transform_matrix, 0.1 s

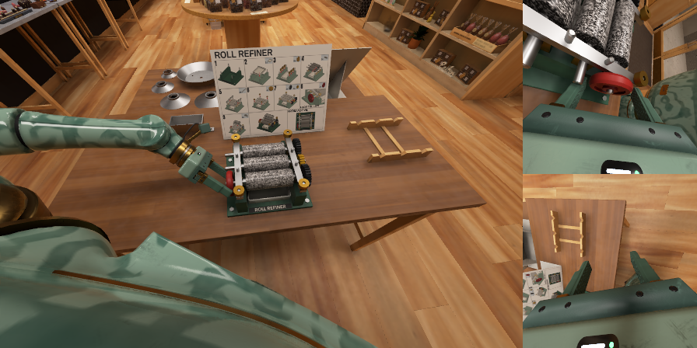R 523 -383 1147, 34 0 -94, -63 -75 -22, 71. L 347 217 909, 6 -79 -61, -74 -45 50, 80. Base. Camera 150 29 1319, 53 23 -82, 40 -92 0
right matrix: 0.703 -0.626 0.337 0.523 -0.665 -0.747 -0.001 -0.383 0.252 -0.224 -0.941 1.147; gripper: 0.071
left matrix: 0.669 -0.741 0.061 0.347 -0.422 -0.446 -0.789 0.217 0.612 0.502 -0.611 0.909; gripper: 0.080
base: 0.000 0.000 0.000

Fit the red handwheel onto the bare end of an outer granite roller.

right matrix: 0.703 -0.627 0.337 0.524 -0.665 -0.746 0.000 -0.383 0.252 -0.224 -0.942 1.147
left matrix: 0.667 -0.743 0.061 0.348 -0.423 -0.444 -0.790 0.217 0.614 0.501 -0.611 0.909; gripper: 0.086
